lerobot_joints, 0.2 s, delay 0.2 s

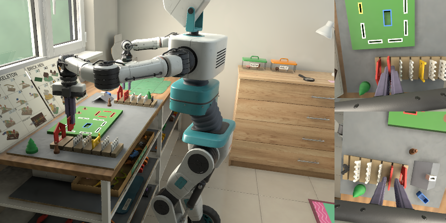R joints 89 37 -96 73 -89 84 -66, 563 -249 107, 0 0 -100, 98 22 0, 25. L joints 82 64 -83 93 86 -89 -41, 476 381 119, 1 0 -100, -94 -33 -1, 5. Torso joints 337. Base. Camera -381 1393 641, 35 -87 -34, -92 -39 5
{"right_j1.pos": 89.3, "right_j2.pos": 36.6, "right_j3.pos": -95.6, "right_j4.pos": 73.0, "right_j5.pos": -88.7, "right_j6.pos": 84.1, "right_j7.pos": -66.4, "right_grip.pos": 19, "left_j1.pos": 81.8, "left_j2.pos": 63.9, "left_j3.pos": -83.2, "left_j4.pos": 93.5, "left_j5.pos": 86.2, "left_j6.pos": -89.1, "left_j7.pos": -41.3, "left_grip.pos": 4, "t1.pos": 336.6, "forward.pos": 0.0, "left.pos": 0.0, "turn_left.pos": 0.0}

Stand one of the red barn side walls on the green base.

{"right_j1.pos": 89.4, "right_j2.pos": 36.7, "right_j3.pos": -95.6, "right_j4.pos": 73.1, "right_j5.pos": -88.7, "right_j6.pos": 84.3, "right_j7.pos": -66.3, "right_grip.pos": 19, "left_j1.pos": 85.1, "left_j2.pos": 52.2, "left_j3.pos": -84.5, "left_j4.pos": 94.9, "left_j5.pos": 86.9, "left_j6.pos": -91.9, "left_j7.pos": -2.6, "left_grip.pos": 0, "t1.pos": 335.4, "forward.pos": 0.0, "left.pos": 0.0, "turn_left.pos": 0.0}
